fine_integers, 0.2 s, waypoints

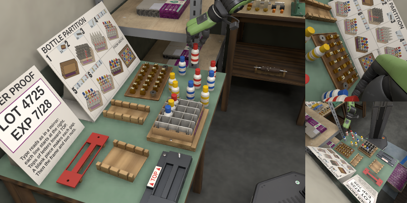R 358 -471 147, -10 -37 -92, 96 -27 0, 6, tips 15 31 124, 16 60 125, 7 44 64, -10 42 57. Base. Camera 808 456 688, -22 -75 -62, -95 31 -5
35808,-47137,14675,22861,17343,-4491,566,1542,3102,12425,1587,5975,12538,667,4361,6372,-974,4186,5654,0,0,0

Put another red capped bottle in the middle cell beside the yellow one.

38183,-43534,17257,22608,17622,-4438,0,1665,4242,12076,1748,4885,12192,667,4461,6272,-1074,4286,5554,-3,0,-4
